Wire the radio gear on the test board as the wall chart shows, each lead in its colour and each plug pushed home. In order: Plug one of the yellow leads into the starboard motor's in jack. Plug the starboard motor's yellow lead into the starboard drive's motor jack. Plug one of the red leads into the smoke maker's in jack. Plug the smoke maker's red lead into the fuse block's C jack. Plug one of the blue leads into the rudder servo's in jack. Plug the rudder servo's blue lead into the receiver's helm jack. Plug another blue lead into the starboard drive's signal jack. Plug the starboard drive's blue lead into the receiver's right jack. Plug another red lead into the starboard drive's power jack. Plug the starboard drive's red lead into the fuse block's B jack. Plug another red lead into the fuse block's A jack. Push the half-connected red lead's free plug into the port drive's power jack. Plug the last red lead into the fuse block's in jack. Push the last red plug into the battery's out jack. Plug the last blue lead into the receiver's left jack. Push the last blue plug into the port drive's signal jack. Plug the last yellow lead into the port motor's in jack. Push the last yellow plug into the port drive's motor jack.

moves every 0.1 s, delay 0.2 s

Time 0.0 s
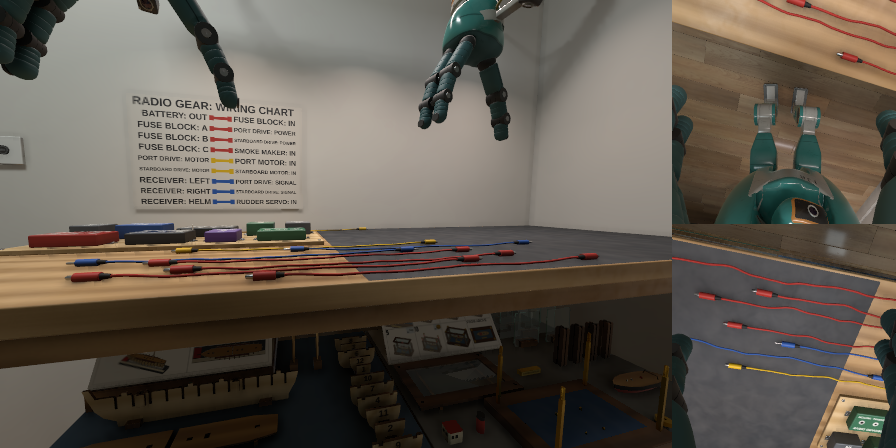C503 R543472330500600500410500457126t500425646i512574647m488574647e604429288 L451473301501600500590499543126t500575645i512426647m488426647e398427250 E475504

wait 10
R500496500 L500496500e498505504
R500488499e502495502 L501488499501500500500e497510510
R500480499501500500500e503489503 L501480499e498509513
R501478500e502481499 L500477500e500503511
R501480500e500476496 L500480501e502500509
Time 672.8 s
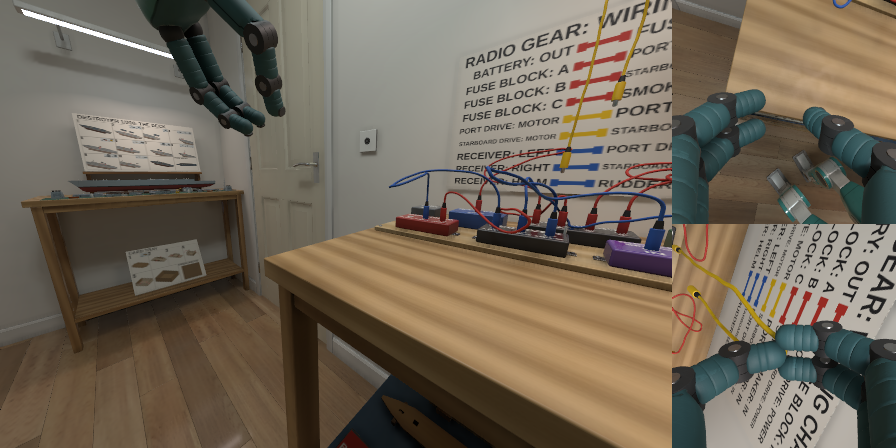C513 R610418357521582553520443580000t500492629i512503630m488503630e605426277 L476481318546582534579479443026t500522645i512479646m488479647e380436271 E500513

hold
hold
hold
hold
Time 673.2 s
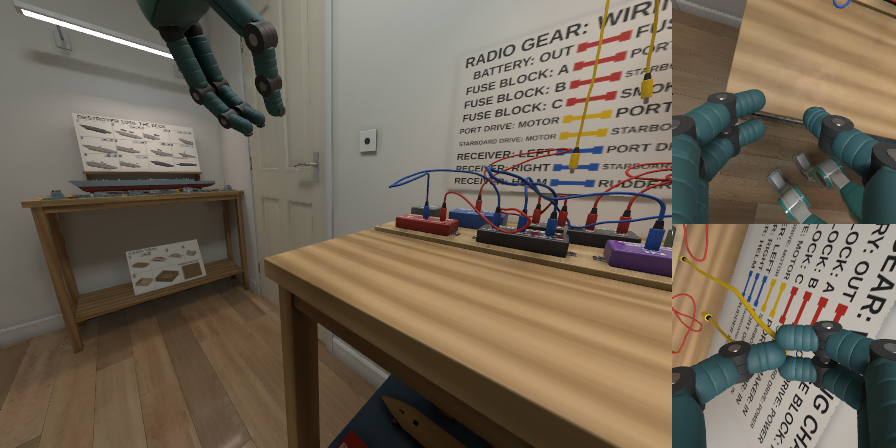C513 R610418357521582553520443580000t500492629i512503630m488503630e605426277 L476481318546582534579479443026t500522645i512479646m488479647e380436271 E500513

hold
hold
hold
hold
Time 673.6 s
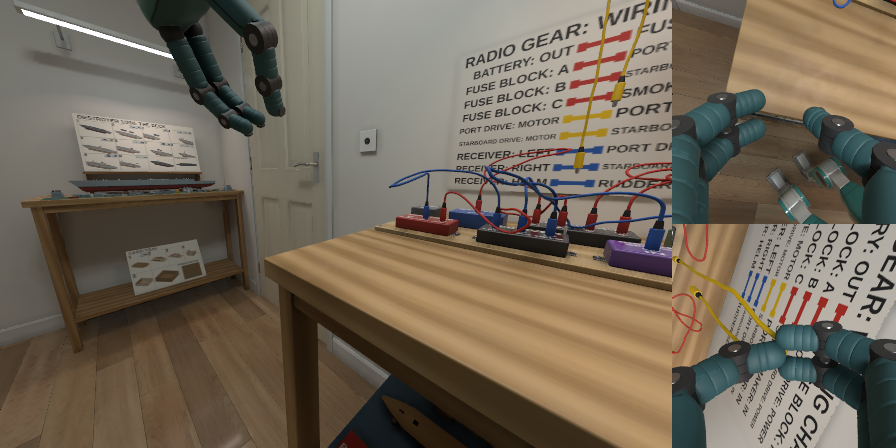C513 R610418357521582553520443580000t500492629i512503630m488503630e605426277 L476481318546582534579479443026t500522645i512479646m488479647e380436271 E500513

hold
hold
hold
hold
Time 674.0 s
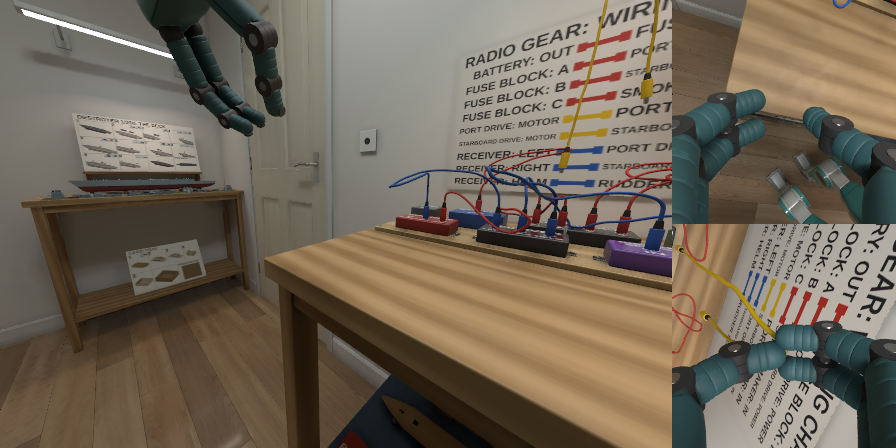C513 R610418357521582553520443580000t500492629i512503630m488503630e605426277 L476481318546582534579479443026t500522645i512479646m488479647e380436271 E500513

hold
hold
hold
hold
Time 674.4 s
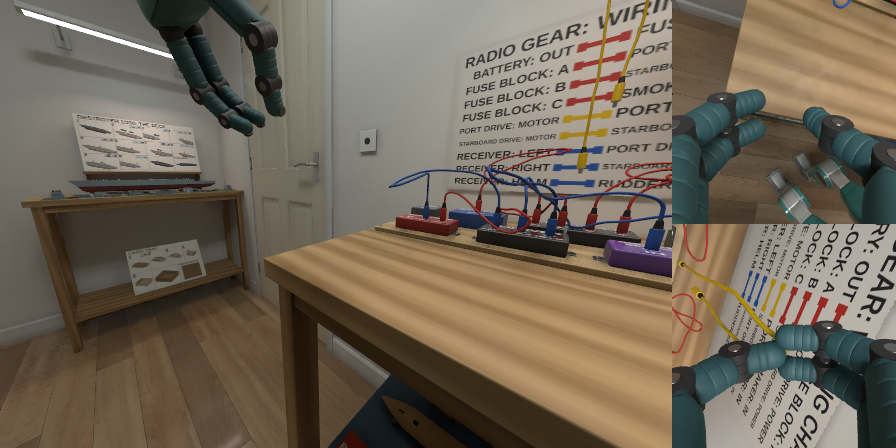C513 R610418357521582553520443580000t500492629i512503630m488503630e605426277 L476481318546582534579479443026t500522645i512479646m488479647e380436271 E500513

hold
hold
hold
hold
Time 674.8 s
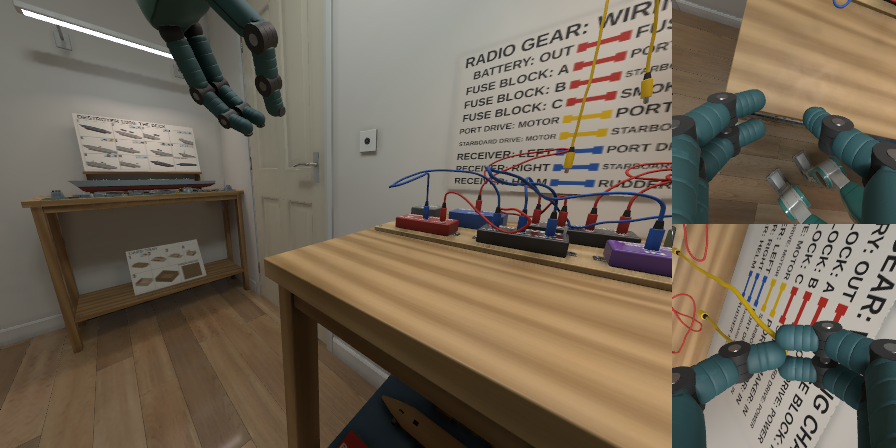C513 R610418357521582553520443580000t500492629i512503630m488503630e605426277 L476481318546582534579479443026t500522645i512479646m488479647e380436271 E500513

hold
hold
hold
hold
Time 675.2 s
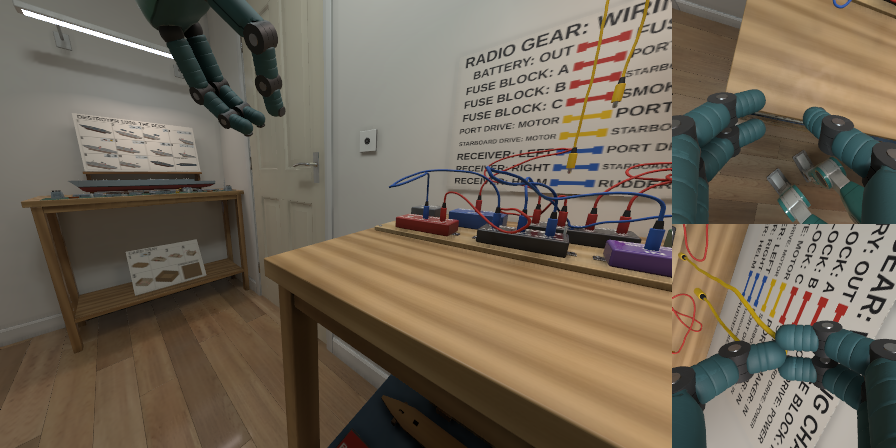C513 R610418357521582553520443580000t500492629i512503630m488503630e605426277 L476481318546582534579479443026t500522645i512479646m488479647e380436271 E500513

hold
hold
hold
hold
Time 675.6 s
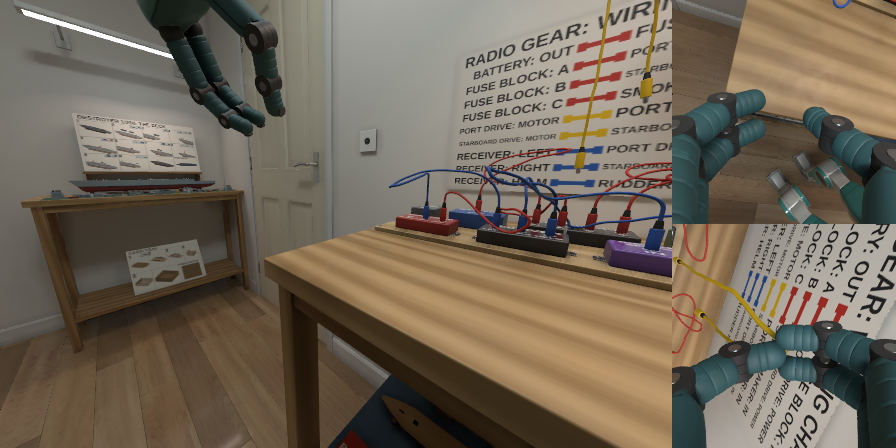C513 R610418357521582553520443580000t500492629i512503630m488503630e605426277 L476481318546582534579479443026t500522645i512479646m488479647e380436271 E500513

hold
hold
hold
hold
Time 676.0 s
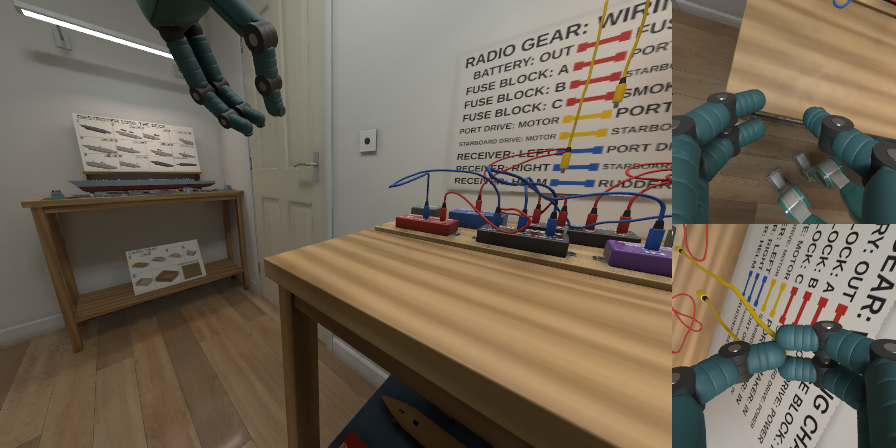C513 R610418357521582553520443580000t500492629i512503630m488503630e605426277 L476481318546582534579479443026t500522645i512479646m488479647e380436271 E500513

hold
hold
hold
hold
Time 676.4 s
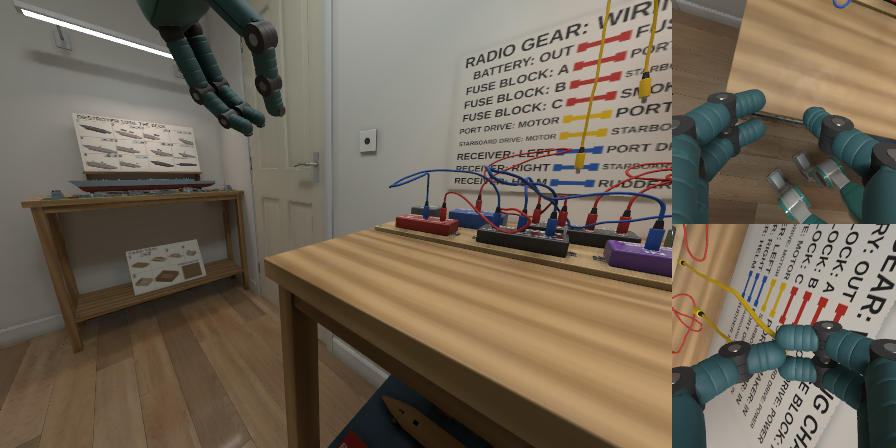C513 R610418357521582553520443580000t500492629i512503630m488503630e605426277 L476481318546582534579479443026t500522645i512479646m488479647e380436271 E500513

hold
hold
R500487500
R500473500
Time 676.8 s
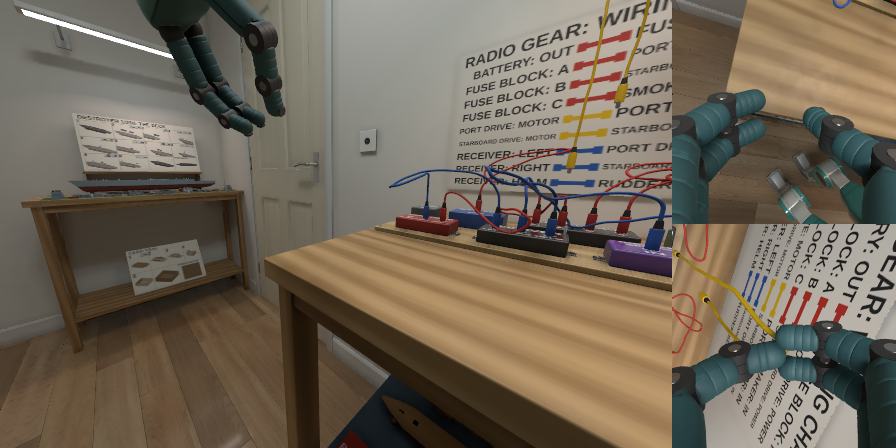C513 R610418357521582553520443580000t500492629i512503630m488503630e605426277 L476481318546582534579479443026t500522645i512479646m488479647e380436271 E500513

R499468500
R499471500500501499500
R500482500
hold
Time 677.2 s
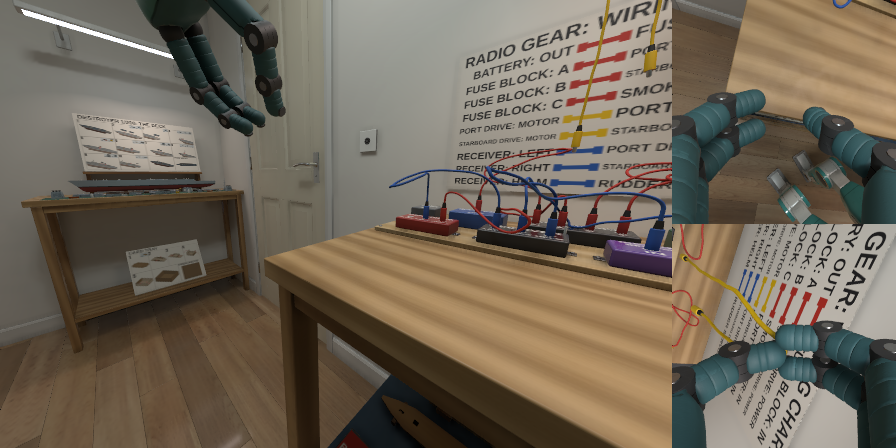C513 R610409357521582553520443580000t500492629i512503630m488503630e596418279 L476481318546582534579479443026t500522645i512479646m488479647e380436271 E500513

hold
hold
hold
hold
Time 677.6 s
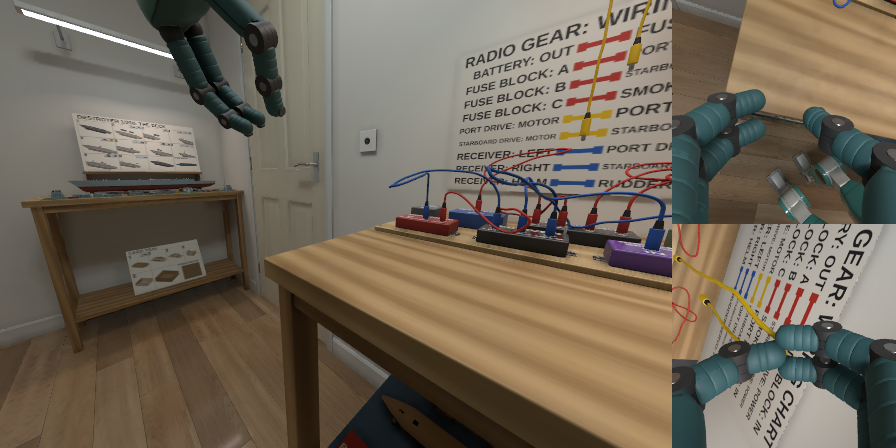C513 R610404357522582553520443580000t500492629i512503630m488503630e590414279 L476481318546582534579479443026t500522645i512479646m488479647e380436271 E500513

B502502497
B507508489
B513516477
B519523467
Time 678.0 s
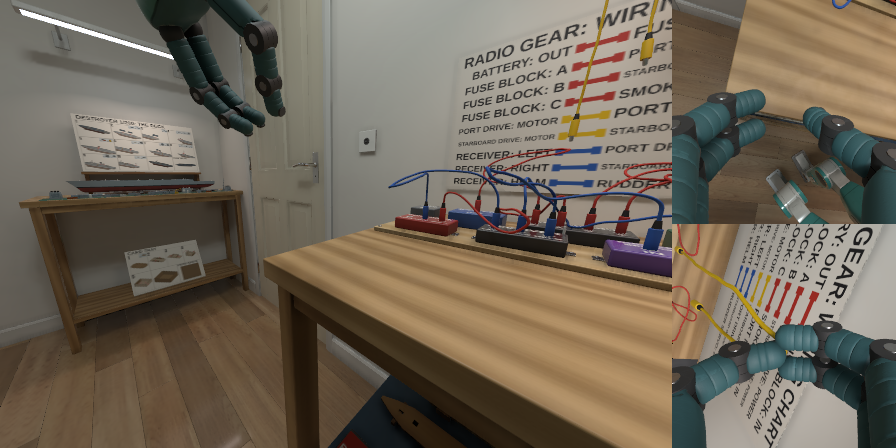C513 R610404356522582553520443580000t500492629i512503630m488503630e590414279 L476481318546582534579479442026t500522645i512479646m488479647e379436271 E500513

B524527461
B525529460
B523527462
B519522469
